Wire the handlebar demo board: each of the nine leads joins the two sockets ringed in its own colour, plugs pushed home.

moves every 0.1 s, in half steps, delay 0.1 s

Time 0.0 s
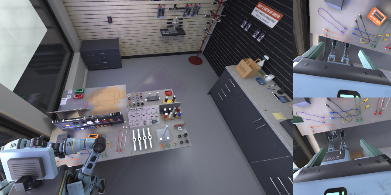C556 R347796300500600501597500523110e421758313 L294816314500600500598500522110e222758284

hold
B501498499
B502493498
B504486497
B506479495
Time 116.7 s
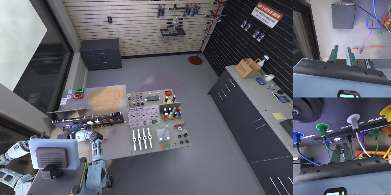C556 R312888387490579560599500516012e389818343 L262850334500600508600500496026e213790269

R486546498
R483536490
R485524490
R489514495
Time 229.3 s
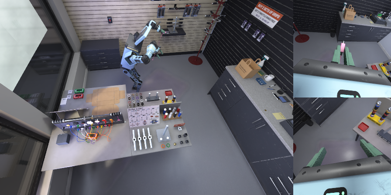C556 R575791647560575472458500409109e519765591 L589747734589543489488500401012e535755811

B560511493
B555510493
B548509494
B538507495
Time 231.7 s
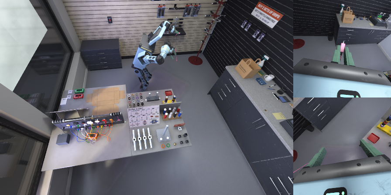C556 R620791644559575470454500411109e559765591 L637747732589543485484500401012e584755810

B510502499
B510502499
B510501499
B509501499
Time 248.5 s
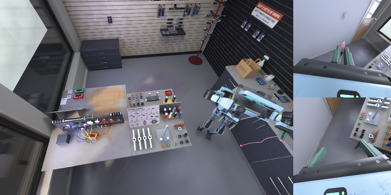C556 R714791373451575455433500574109e686765450 L790747327455543422413500550012e883755350

B506505493
B506505494
B505504494
B504504495
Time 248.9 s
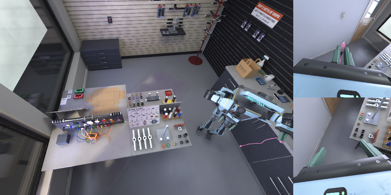C556 R713791372450575456434500575109e686765449 L788747323453543423414500552012e881755345

B503503496
B503503497
B502502498
B501501499
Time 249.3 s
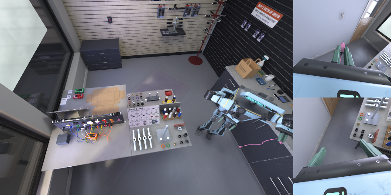C556 R713791372450575457435500576109e687765449 L787747322453543423415500552012e881755343

hold
hold
B500500499
B501501499
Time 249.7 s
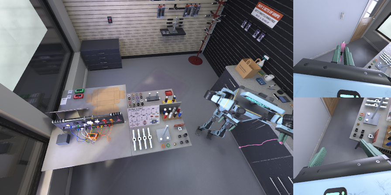C556 R713791372450575457435500576109e687765449 L787747322453543423415500552012e881755343

B501501499
B502501498
B502501498
B502502498
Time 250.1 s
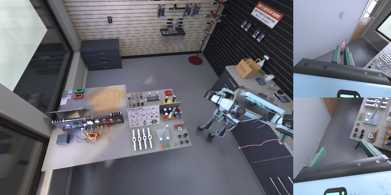C556 R713791371449575457436500576109e687765449 L786747322452543424415500553012e880755342

B502502498
B502502497
B502502497
B502503497
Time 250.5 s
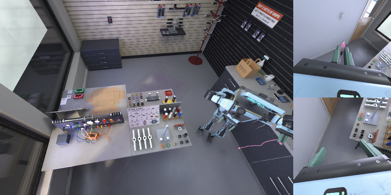C556 R712791371449575457436500577109e687765449 L786747321452543424415500553012e880755340

B503503497
B503503496
B503503496
B504503496
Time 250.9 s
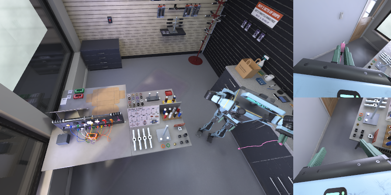C556 R712791370449575458437500578109e687765448 L785747319451543424416500554012e879755337

B504503496
B504503495
B504503495
B504504495
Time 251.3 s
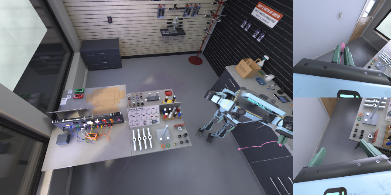C556 R711791369448575459438500579109e688765448 L783747317450543425417500556012e877755334

B504504496
B504504496
B504503495
B504503495
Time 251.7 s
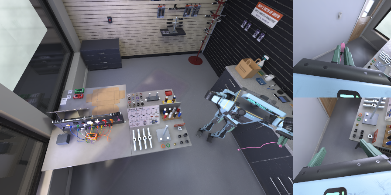C556 R711791368448575459439500579109e688765447 L782747316449543426418500557012e876755331

B504504495
B504504495
B504504495
B504504495
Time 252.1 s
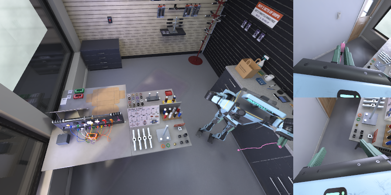C556 R710791368447575460440500580109e688765447 L780747314448543427418500558012e875755328

B504504496
B504503496
B503503496
B503503495
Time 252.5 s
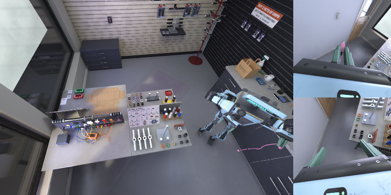C556 R709791367446575461441500581109e689765446 L779747312447543427419500559012e874755325

B503503496
B504503496
B503503496
B503503496
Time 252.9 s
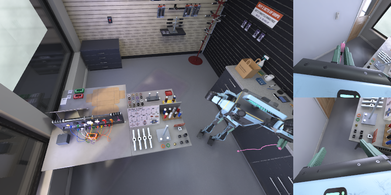C556 R708791367446575461442500582109e689765446 L778747311446543428420500560012e873755323

B503502497
B503502497
B502502498
B502502498
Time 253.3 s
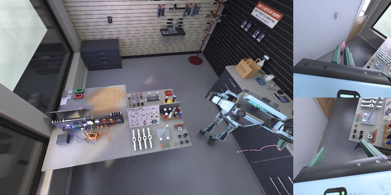C556 R708791366446575462443500582109e689765446 L776747310445543428421500561012e872755321

B502502498
hold
B501501498
hold
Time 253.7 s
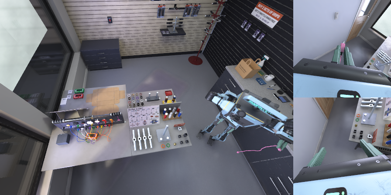C556 R708791365445575462443500582109e690765445 L776747309445543429421500561012e871755319

hold
B500501500
B501501499
B504503495
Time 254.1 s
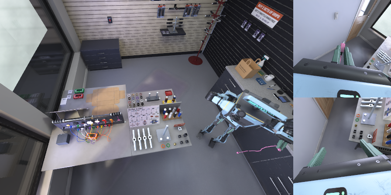C556 R708791366445575462444500583109e690765445 L776747309445543429421500561012e871755319

B510508489
B516515481
B522520474
B528524468
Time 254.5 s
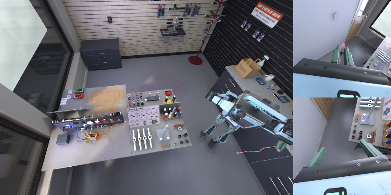C556 R705791364444575464447501585109e691765444 L771747305442543431424500564012e866755308

B533528463
B536531458
B539533455
B541534454
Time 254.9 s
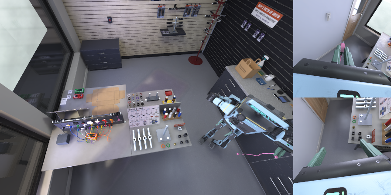C556 R697791358440575472459500591109e694765439 L755747290433543439433500574012e850755283

B541534453
B540534454
B538532456
B535530460
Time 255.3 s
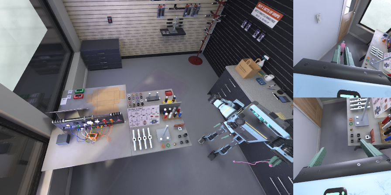C556 R688791352436575481472500596109e696765434 L736747277426544449444500583012e830755258

B531526464
B526522469
B520518476
B514513483
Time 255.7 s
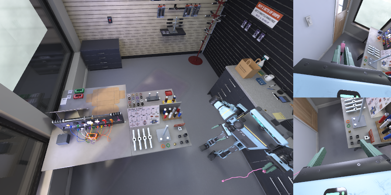C556 R682791349435575487481500598109e697765430 L722747270421544457452500587012e814755242

B508507491
hold
B500500499
B501501499
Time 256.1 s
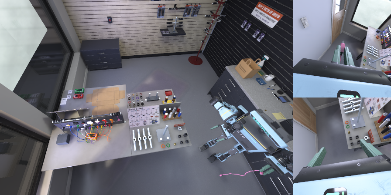C556 R681791349435575488483500598109e697765429 L719747269420543458453500588012e811755239

B502502498
B503503497
B504504495
B505505494
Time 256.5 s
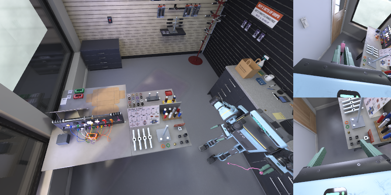C556 R680791349435575489483500599109e697765429 L718747268420543458454500589012e809755238

B505505494
B506505494
B506505493
B507506492
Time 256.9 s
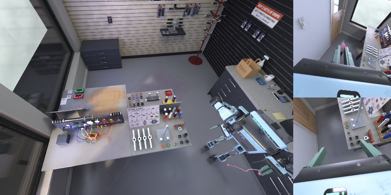C556 R679791348434575490485500599109e697765428 L716747267419543460455500589012e806755235

B507506491
B507507491
B507507491
B508507491
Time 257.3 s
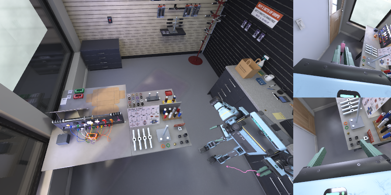C556 R677791348434575492488500599109e698765427 L712747266418543462458500591012e801755231

B508507491
B508507490
B508507490
B508507491
